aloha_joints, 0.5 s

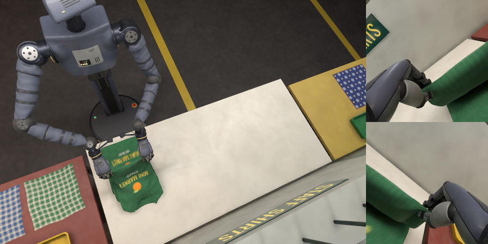R joints 55 32 -93 85 -11 -46 95, 636 -109 207, 40 6 -91, 90 14 41, 1, tips 19 34 125, 21 52 126, 3 48 126, -12 47 122, -28 49 110. L joints 21 17 -41 86 -18 -45 52, 626 100 206, 41 -3 -91, -91 5 -41, 3, tips 12 -33 124, 22 -50 126, 1 -51 127, -13 -49 122, -27 -49 109. Torso joints 940. Base. Camera 905 71 1584, -29 23 -93, 37 92 11
[0.368, 0.291, -0.711, 1.505, -0.307, -0.782, 0.909, 0.03, 0.012, -0.033, 0.124, 0.022, -0.050, 0.126, 0.001, -0.051, 0.127, -0.013, -0.049, 0.122, -0.027, -0.049, 0.109, 0.963, 0.559, -1.628, 1.475, -0.186, -0.800, 1.657, 0.01, 0.019, 0.034, 0.125, 0.021, 0.052, 0.126, 0.003, 0.048, 0.126, -0.012, 0.047, 0.122, -0.028, 0.049, 0.110, 0.940, 0.000, 0.000, 0.000]

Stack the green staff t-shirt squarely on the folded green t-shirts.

[0.241, 0.293, -0.699, 1.566, -0.438, -0.754, 0.974, 0.00, 0.020, -0.069, 0.107, 0.018, -0.028, 0.115, 0.005, -0.037, 0.120, -0.012, -0.047, 0.122, -0.028, -0.049, 0.109, 0.869, 0.593, -1.635, 1.547, -0.334, -0.862, 1.738, 0.01, 0.020, 0.071, 0.107, 0.019, 0.030, 0.116, 0.005, 0.036, 0.120, -0.012, 0.047, 0.122, -0.028, 0.049, 0.110, 0.940, 0.000, 0.000, 0.000]
